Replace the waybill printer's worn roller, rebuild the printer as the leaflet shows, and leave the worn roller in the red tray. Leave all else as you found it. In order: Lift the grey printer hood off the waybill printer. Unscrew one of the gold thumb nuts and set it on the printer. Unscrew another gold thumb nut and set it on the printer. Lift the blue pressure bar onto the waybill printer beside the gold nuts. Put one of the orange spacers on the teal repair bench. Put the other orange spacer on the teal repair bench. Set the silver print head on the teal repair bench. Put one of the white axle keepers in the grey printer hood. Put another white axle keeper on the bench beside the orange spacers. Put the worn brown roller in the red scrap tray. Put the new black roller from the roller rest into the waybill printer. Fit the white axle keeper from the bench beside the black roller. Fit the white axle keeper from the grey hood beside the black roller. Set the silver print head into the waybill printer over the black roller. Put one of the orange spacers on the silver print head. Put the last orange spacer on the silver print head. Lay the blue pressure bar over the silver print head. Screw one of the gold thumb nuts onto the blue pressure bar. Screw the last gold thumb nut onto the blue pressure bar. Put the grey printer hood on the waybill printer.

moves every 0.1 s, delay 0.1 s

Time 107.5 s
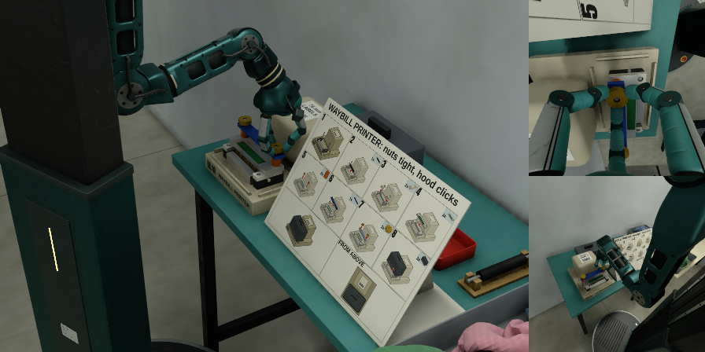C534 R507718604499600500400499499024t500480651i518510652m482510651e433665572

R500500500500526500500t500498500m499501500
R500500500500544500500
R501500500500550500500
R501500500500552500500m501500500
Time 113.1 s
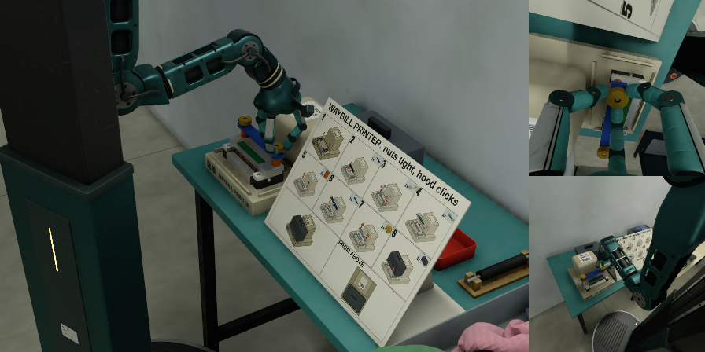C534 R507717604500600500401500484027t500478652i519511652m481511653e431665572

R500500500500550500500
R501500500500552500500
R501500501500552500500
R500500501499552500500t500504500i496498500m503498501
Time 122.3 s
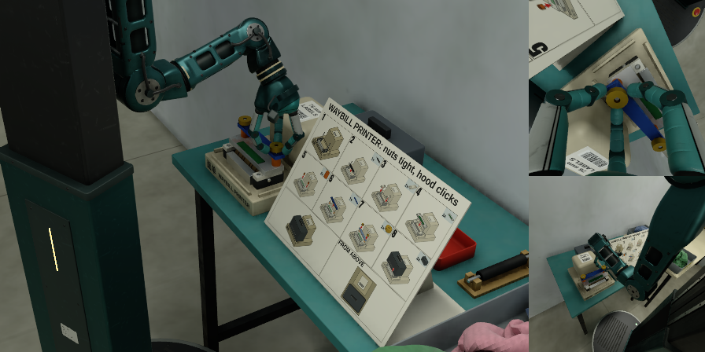C534 R507717604500600501426500568031t500476652i521512652m480511652e441666577

R501499500499540501500t500504500i496498500m503498500
R501499500499519501500t500501499i498499499m502499499
R500500500t500505498i492496496m508496496
Rt500508496i488493493m512493494
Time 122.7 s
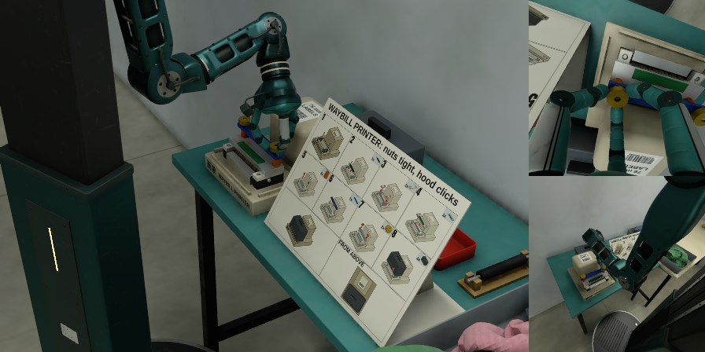C534 R507717604500600500474500597026t500479652i519511653m482510652e449665582

Ri488493494
R500500500500488500500
R500499500500467500500
R499499500500453500500t500508497
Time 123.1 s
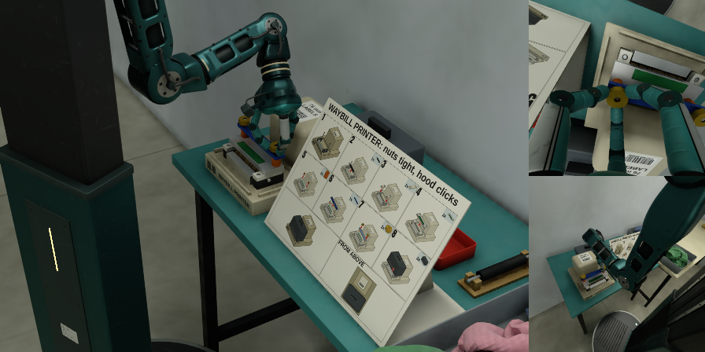C534 R507717604500600500472500596024t500480652i518511652m483510652e448665582

R499499500501449500500i487493494m512493494
R500499499501448500500
R500499499500448500500t500509496
R500499499500449499500t500504498i494497497m506496497
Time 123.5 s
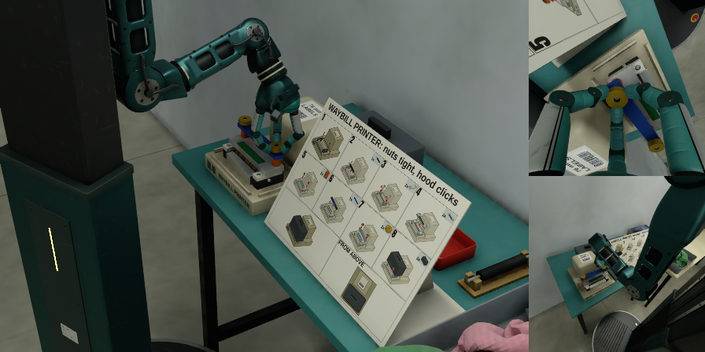C534 R507717604499600500412499547024t500480652i518510652m483510652e438666575

R500499499501451499500t500499500i500500499m501500500
R501499499501468499500i501500500m499500500
R501500499501505499500t500498500i501501500m499501500
R500500500501535500500t500498500i502501500m499501499
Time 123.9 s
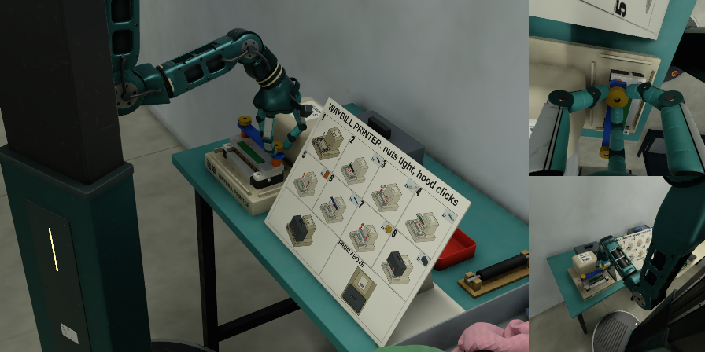C534 R507717604500600499401499483027t500479652i519511652m481511652e431665572

R500500501500548500500t500498500
R501500501500551500500
R501500501500552500500
R500500500500552501500t500502501i498499501m501499501
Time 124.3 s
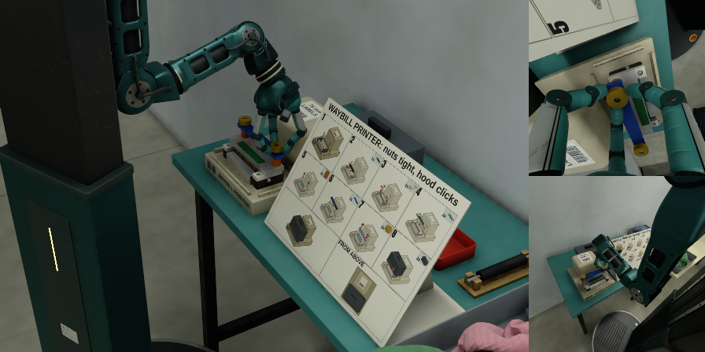C534 R507717604500600501411500545030t500477652i521512652m480511651e437666574

R499500500499552501500t500504501i497498501m502499501
R500500500499542501500m503498501
R500500501500504501500t500501499i499499499m501500499
R500500501500467501500t500504497i493496496m506497497
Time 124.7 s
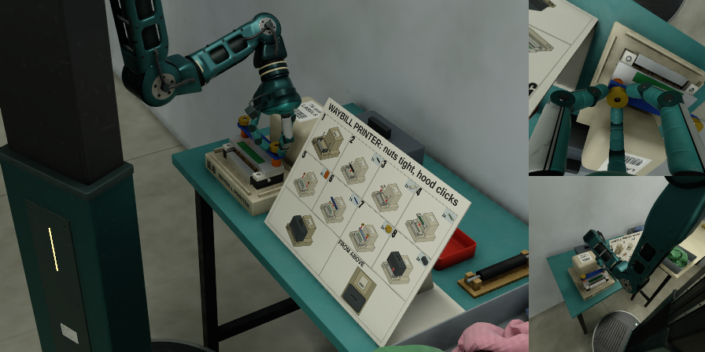C534 R507717604501600500464500593027t500479653i520511653m482511653e447666581

R499500501500450500500t500509496i487493494m510494495
R499500500500448500500t500510496i487493494m511494495
R499500499500448500500t500510496i487492493m511494494
R499500499501448500500t500507497i491495496m508495496
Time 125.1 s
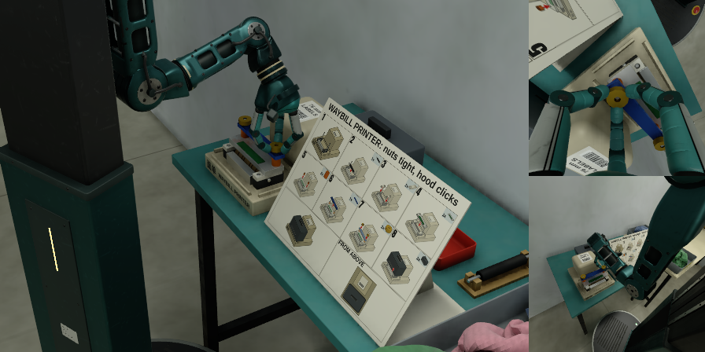C534 R507717604499600500416499554024t500480652i518511652m484510651e440666575

R499500499501450500500t500501499i497498499m502499499
R500499499501456499500t500499500i501500500m499500500
R500500499501488499500t500498500i501501500m499501500
R500500499500525500500t500498500i502501500m499501500
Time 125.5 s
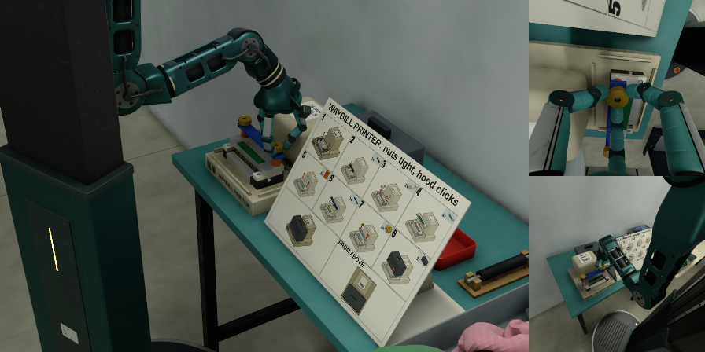C534 R507717604499600500401499484026t500479652i519511652m483510652e432665572

R500500500500545500500t500498500m499501500
R500500500500551500500t500499500
R501500501500552500500
R501500501500552500500i499500500m499501500
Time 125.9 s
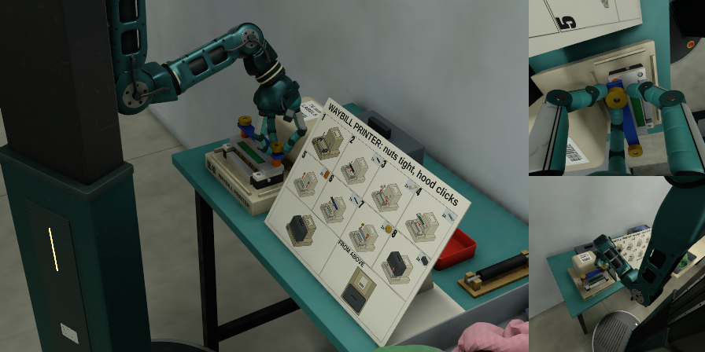C534 R507717604500600500404499528030t500477652i521512652m481511652e436666573

R500500501499552501500t500504500i496498500
R500500500499551501500
R500500500500521501500i496498500
R500500501500479501500t500501499i496498498m503498499
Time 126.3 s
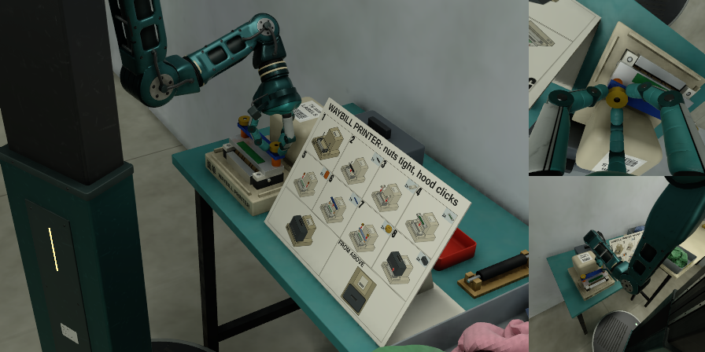C534 R507717604500600500461500592028t500479652i519511653m480512652e447666581

R500500501500454501500t500504498i491495496m508496497
R499500500500448500500t500507497i489494494m510495496
R500500499501448499500t500508496i489494494m508495496
R501500499501449500500t500508497i490494495
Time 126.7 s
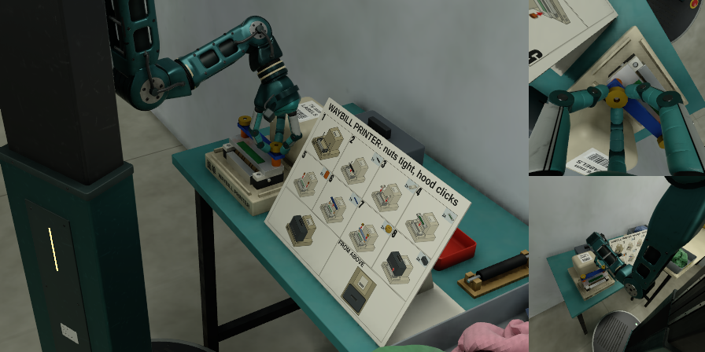C534 R507717604499600500420499560025t500479652i518510652m483510651e440666576

R501499500500450500500t500503499i496497498m503498499
R501499500501452499500t500499500i501500500m499500500
Rt500498500i501501500m499501500
R501500500501512499500t500498500i501501500m498501500
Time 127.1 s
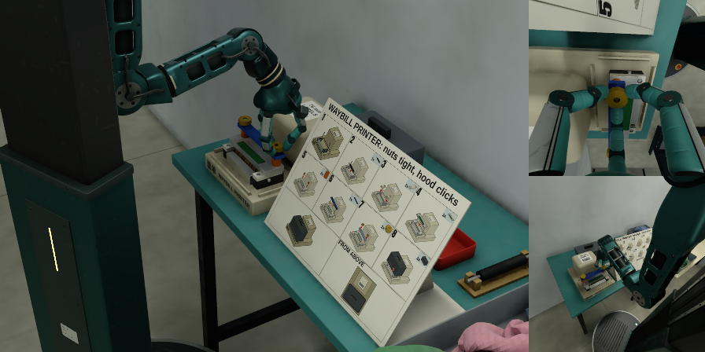C534 R507717604499600499401499488025t500479652i519511652m482510651e432665572

R500500500500539500500t500498500i501501500
R500500501500549500500
R501500501500552500500
R500500500500553500500t500499500i502501500
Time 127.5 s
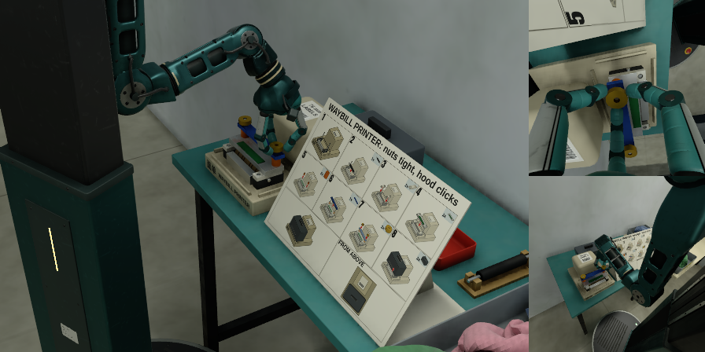C534 R507717604500600500405500530030t500477652i520512652m480511651e436666573

R500500500499552501500t500503501i499500500m501499502
R500500500499552501500i499500500
R500500500499544501500t500504500i499500500m502499501
R499500500500524501500t500501499i498499499m502499499
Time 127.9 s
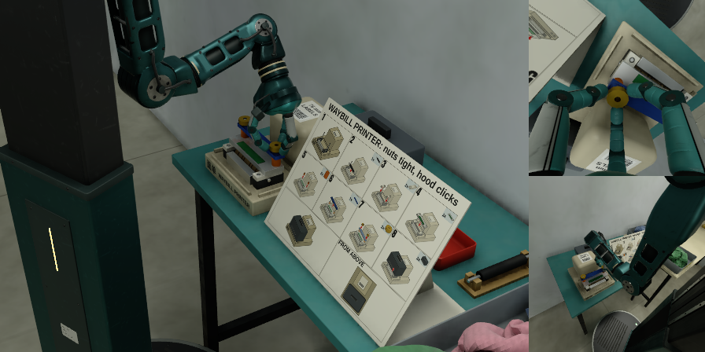C534 R507717604501600500454500589029t500478653i521512652m481511653e446666580

R499500501500507501500t500505497i492495496m507496496
Rt500507496i489494495m509495495
Rt500507497i491495496
Rm507496497
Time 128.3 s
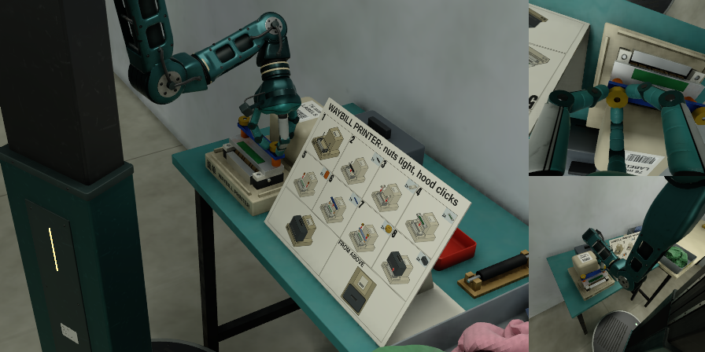C534 R507717604500600500474500597025t500479652i519511652m483510651e449665582

R500499500
hold
R500499501i491495496m508495496
hold
Rt500507497
Rt500508497i490494496m509495496
R500499500500499500500
R500499500500485500500i489494495m509494495
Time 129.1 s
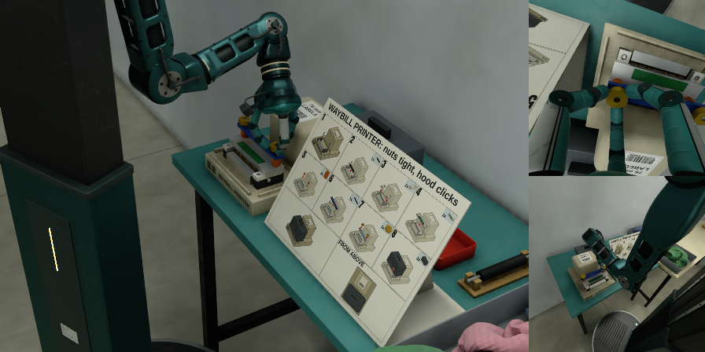C534 R507717604500600500474500597024t500479652i519511652m483510651e449665583

R500499501500468500500
R499499501501459500500t500509496m510494495
R499499500501457500500i488493494m510494495
R500499500500457499500
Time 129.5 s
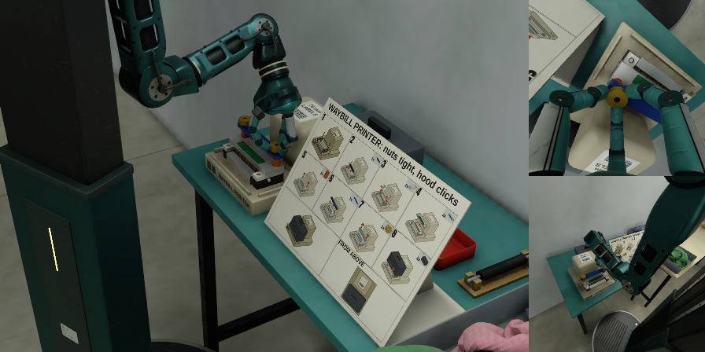C534 R507717604499600500438499579024t500479652i519511652m484509651e444666579

R500499500500457499500t500508497i490494495m509494496
R500499500501457500500t500503499i496497498m504498498
R500499500501459500500t500499500i501500500m499500500
R500499500500486499500t500499500
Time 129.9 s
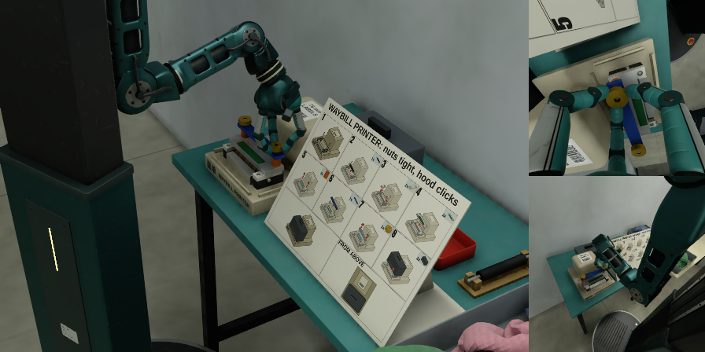C534 R507717604499600500403499525025t500479652i519511652m483510652e435666573

R500500500500521499500t500498500i501501500m499501500
R500500500500539500500
R500500500500544500500m499500500
R501500500499544500500
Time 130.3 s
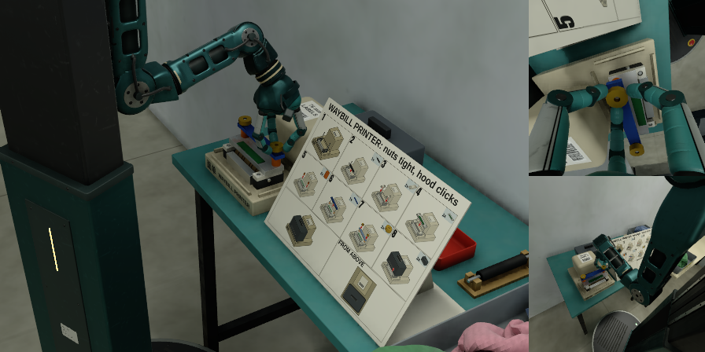C534 R507717604500600500407499538029t500477652i520512652m481511652e437666573

R500500500499543501500t500501500i499500500
R500500500500543501500t500499500i496498500m503498500
R500500500500541500500
R500500500499513500500
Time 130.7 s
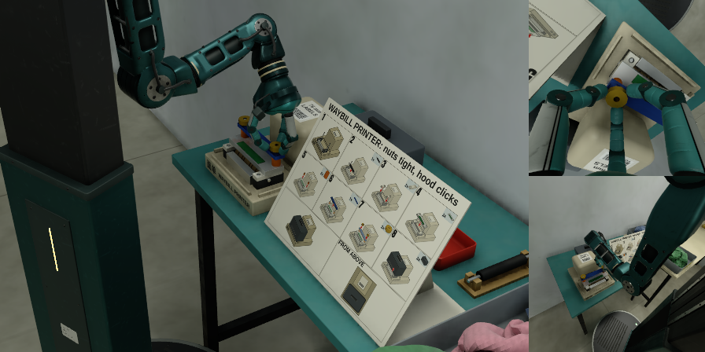C534 R507717604500600501451499587028t500477652i520511652m481511652e446666580

R500500500499479501500t500503499i497498498m503498498
R500500500500461501500t500508498i492495496m508496496
R500500499501457500500t500511496i487493493m512493493
R500499499501456499500
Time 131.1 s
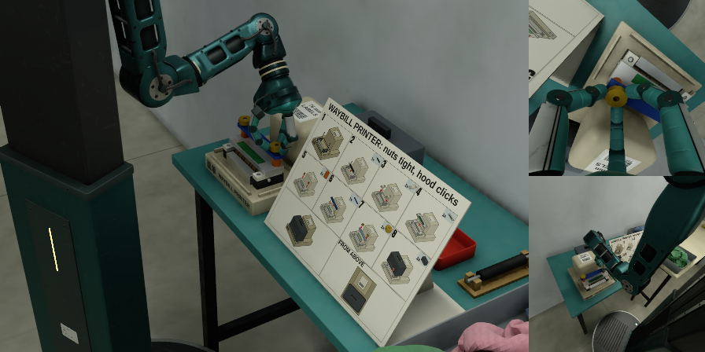C534 R507717604499600500446500584026t500477652i518511652m483510652e444666579

R500499499500456499500t500508497i489494495m509495495
R501499499500455499500t500503499i496498499m504498499
R501499499501458499500t500499500i501500500m499500500
R501499499501486499500t500499500i501501500m499501500
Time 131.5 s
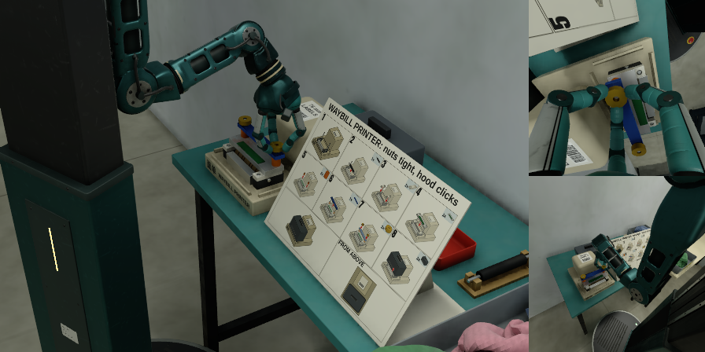C534 R507717604499600500403499525024t500478652i518510652m484509651e436666573

R501500500500520499500t500498500i502501500m498501500
R501500501500538500500
R501500501500543500500
R501500500500544500500
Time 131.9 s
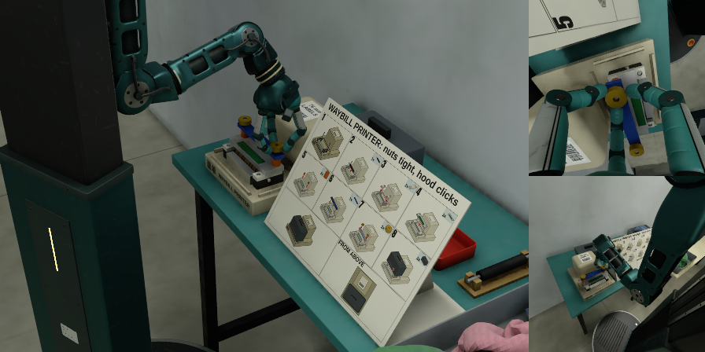C534 R507717604499600500408499538029t500476652i520511652m482511652e437666574

R500500500499543500500i499500501m500500501
R500500500499543500500t500504501i496498501m503498501
R500500501500541500500t500505500i496498500m499501500
R501500500500513501500t500504500i495497499m499501500
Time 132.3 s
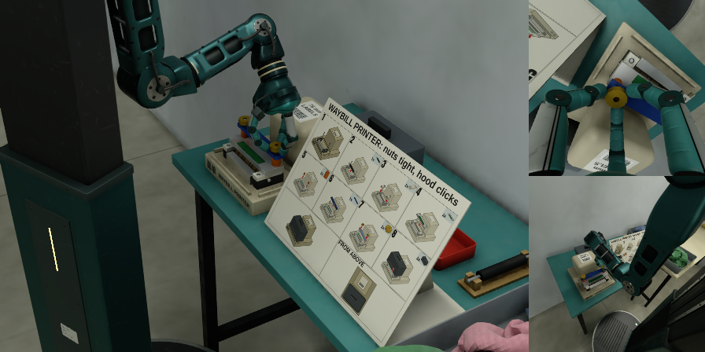C534 R507717604500600500451500587028t500477652i519511653m481511653e446666580

R501500500500479501500t500502499i496498498m504498498
R500500500500461500500t500505498i491495496m509495497
R500499500500456500500i492495496m508495497
R500499500500456500500t500506497i490495495
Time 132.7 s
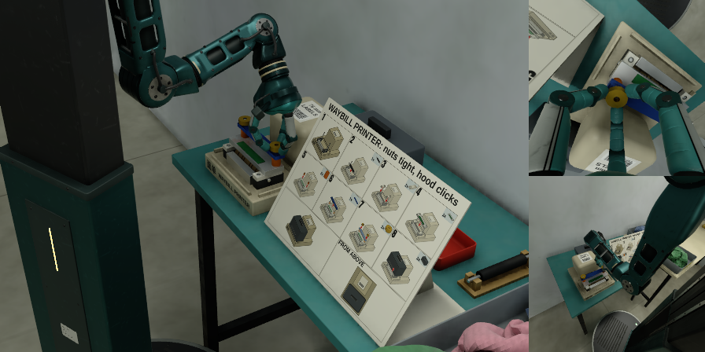C534 R507717604499600500439499579025t500478653i518510653m483510652e444666579

R501500500501457499500t500508496i490494495m508495496
R500500500501457499500t500509496i489493494m510494495
R500500500500458499500i486492494m512493495
R501498500501471499500t500509497i485491493m513493494
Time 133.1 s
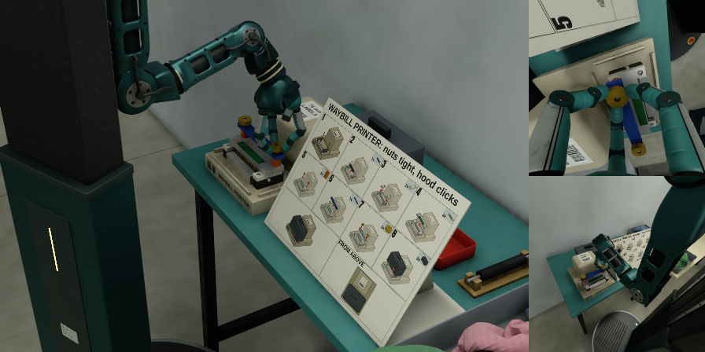C534 R507717604499600500403499525024t500480652i518510653m483510652e435666573

R502496500t500510496i485491492
hold
R501497501500499500500m514492492
hold
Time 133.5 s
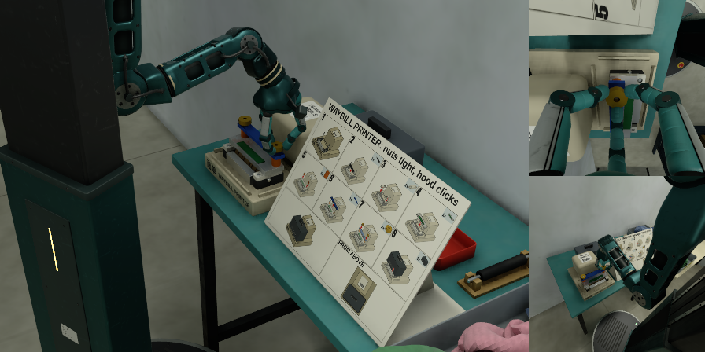C534 R507716604499600500400499500023t500480652i517510653m483510653e432665572

hold
R500493501
R502486502
R510478509
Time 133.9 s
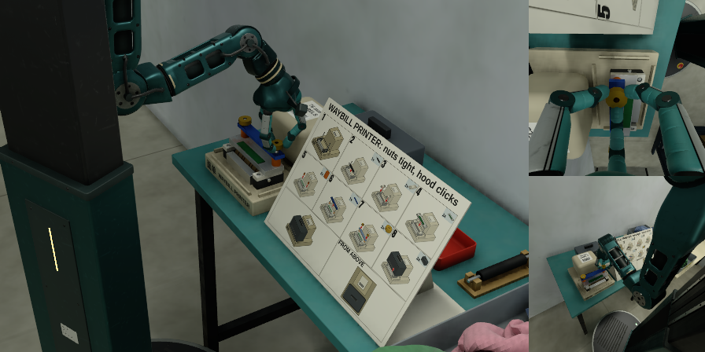C534 R507715604500600500400500499023t500480652i517510652m483510652e433665572

R520474517t500508497i488493494m513493494
R530479527500501500500t500506497i489494495m511494495
R537490532t500508496i488493494m513493493
R536500531t500509496i487492493m514492492
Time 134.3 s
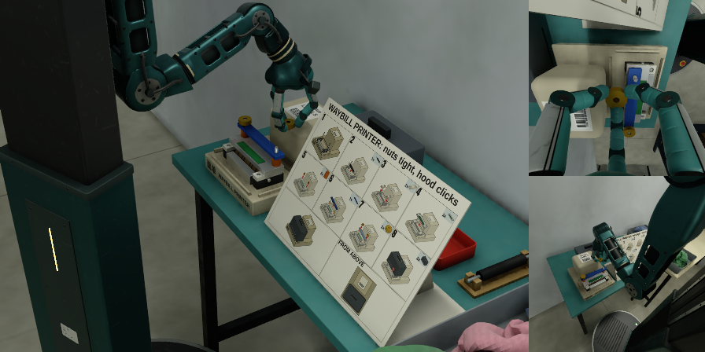C534 R515705611500600500400500500024t500479652i517510652m483510652e444666578

R529506525500501500500i486492493m515492492
R515510514
R504510504t500507497i489494495m511494495
R499506500t500502499i496498498m504498498
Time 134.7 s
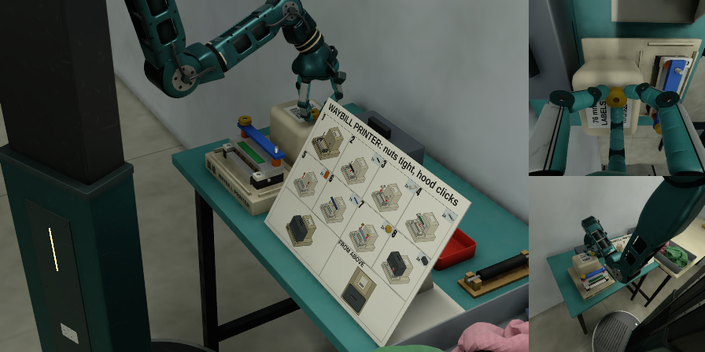C534 R527707621499600500400499501023t500479652i517510652m483510652e456664586

R499502499t500499500i501500500m499500500
Rt500499500i501501500
Rt500498500i501501500m499501500
Rt500498500i502501500m498501500
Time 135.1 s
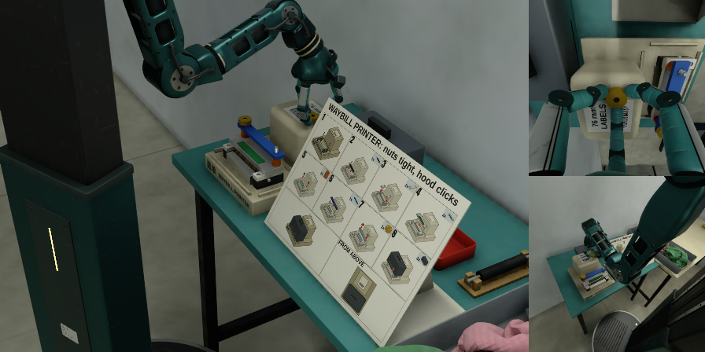C534 R527709622500600500400500501027t500478652i519511653m481511653e456664586

Rt500498500
Rt500499500
Ri502501500m498501500
hold
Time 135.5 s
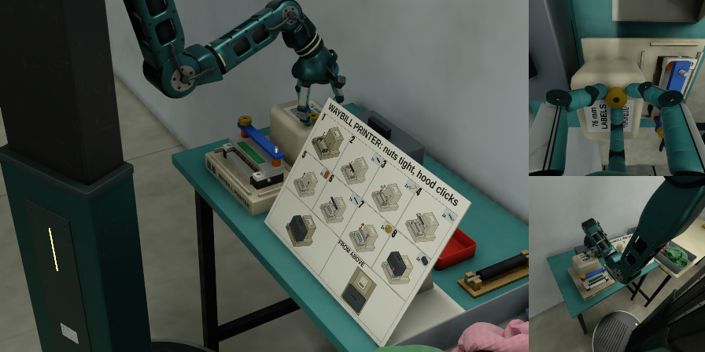C534 R527709622500600500400500501031t500476652i520512653m480512653e456664586

Rt500499501
hold
Rt500499500
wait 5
R500501500
hold
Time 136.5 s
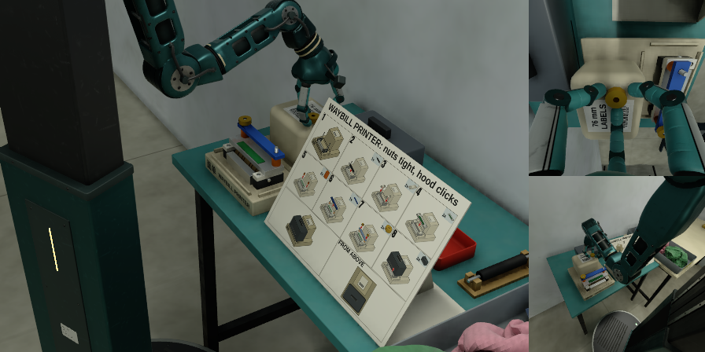C534 R527709622500600500400500501034t500475652i522513653m478513653e456664586

hold
hold
R500494500
R499488500t500499500i501501499m499501500
R495481502500503500500
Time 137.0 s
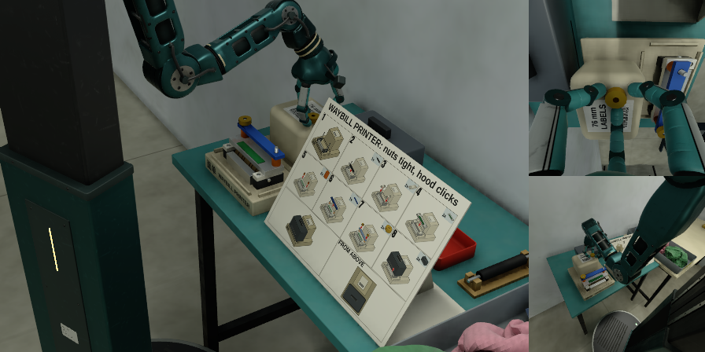C534 R527709622500600500400500501034t500475652i522513653m478513653e456664586

R487478505500507500500t500499500i501501500
R472487509500514500500
R459500513500520501500
R454509515499523501500
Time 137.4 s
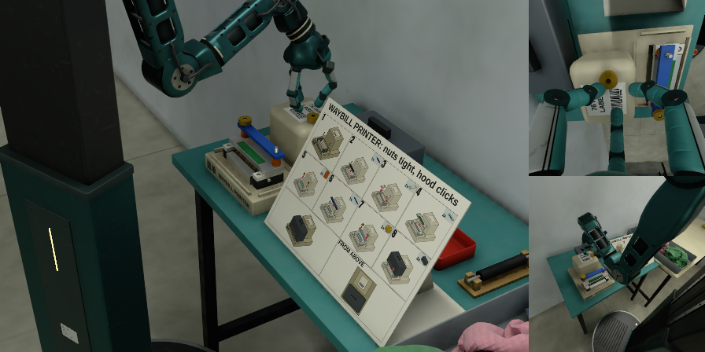C534 R523701623500600501400500509036t500474652i523513652m477513653e454664587

R454512516499523501500
R456515516500522501500
R458518515500521501500
R466523511500518501500
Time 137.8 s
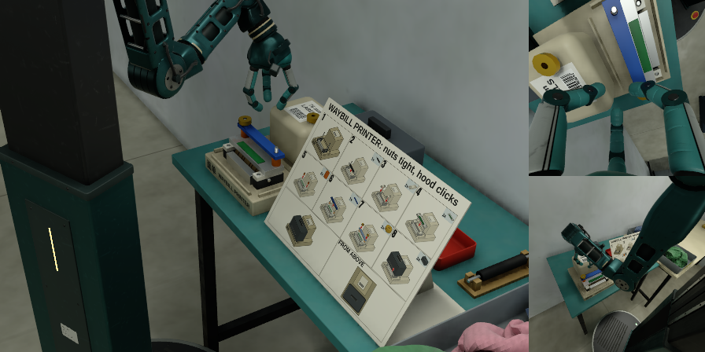C534 R501705631500600500411500545037t500473652i523513653m477513653e448665586

R476525508500513501500
R487521504500507501500
R495514502
R499507500
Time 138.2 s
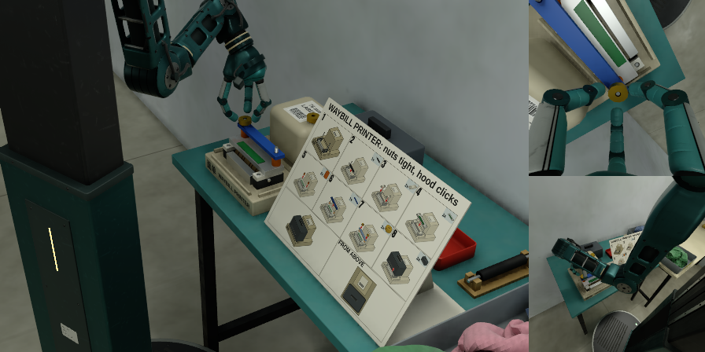C534 R490715634500600500422500562037t500473652i523513653m477513653e447665587

hold
hold
R500500500
Rt500502500i497498500m503498500
